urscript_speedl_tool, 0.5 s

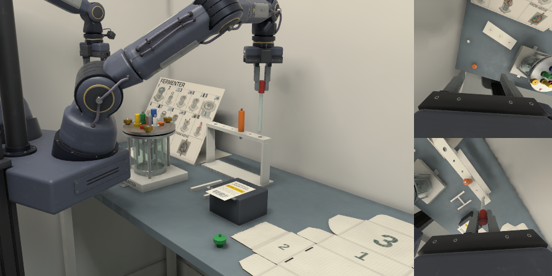R 168 212 1326, 0 100 0, 99 0 12, 18. L -398 218 1569, 0 100 0, 80 0 -60, 82. Base. Camera 1290, 0 27 96, 100 0 0

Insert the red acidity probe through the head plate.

speedl(in_tool([0.021, -0.166, -0.067, 0.00, 0.00, 0.00]), a=5) # right
rq_move(254) # right
speedl(in_tool([0.000, 0.000, 0.000, 0.00, 0.00, 0.00]), a=5) # left
rq_move(65) # left
set_base([0.000, 0.000, 0.000])
